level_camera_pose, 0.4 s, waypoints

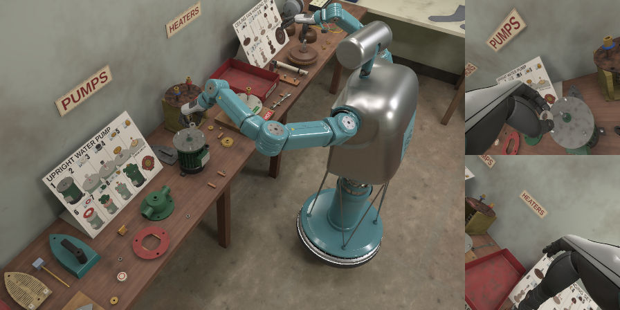R 290 1009 1706, -40 91 14, -85 -42 31, 96, tips 15 -12 123, 21 106 124, 4 106 125. L -159 1073 1144, 0 100 7, 100 0 4, 18, tips 15 -30 124, 23 -62 126, 6 -65 125. Base. Camera 1347, 0 74 67, 100 0 0
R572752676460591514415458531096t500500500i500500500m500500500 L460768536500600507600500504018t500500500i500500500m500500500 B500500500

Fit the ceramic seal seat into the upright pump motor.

L454775541502600506598500478003t500494499i500503499m500502499
